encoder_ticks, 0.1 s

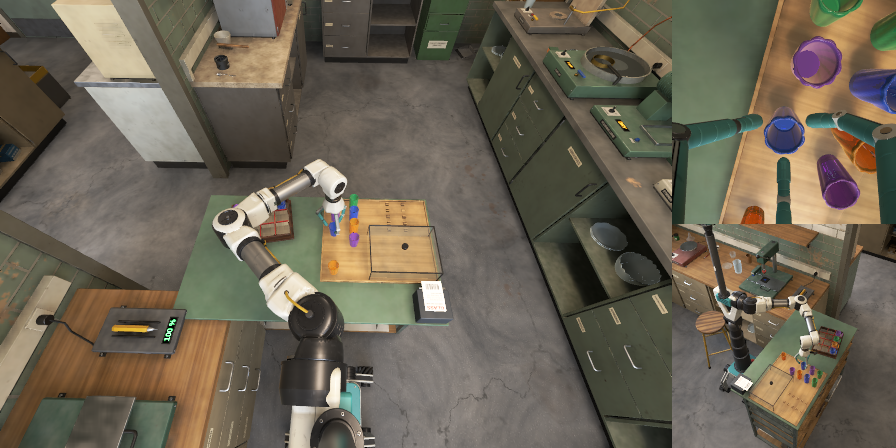R joints 79 39 102 97 -80 -87 54, 7 -690 76, 0 0 -100, -98 20 0, 53, tips 0 -33 200, 29 17 199, -29 16 199. Torso joints 467. Base. Head -88 58. Camera -22 -82 1079, 2 -52 -85, -100 -3 0
2942,2496,3205,3155,1135,1062,2661,53,0,-33,200,29,17,199,-29,16,199,467,0,0,2048,1046,2708

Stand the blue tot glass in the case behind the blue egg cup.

2935,2495,3224,3152,1142,1075,2662,44,0,-27,199,25,15,199,-25,14,199,467,0,0,2048,1047,2708
